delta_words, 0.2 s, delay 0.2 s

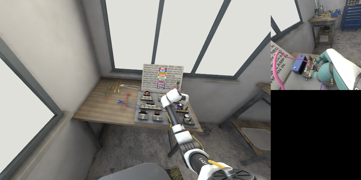R 381 537 545, 10 74 67, 98 3 -18, 9, tips 15 30 124, 15 64 126, 6 43 74, -10 40 66, -21 39 60. Base. Camera 666, 1 64 77, 100 -1 0

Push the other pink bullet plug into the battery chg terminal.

R left 80 down 1 away 16 ccw 5 open 1t500499500i500500500m500500500r500500500l500501500 B500500500
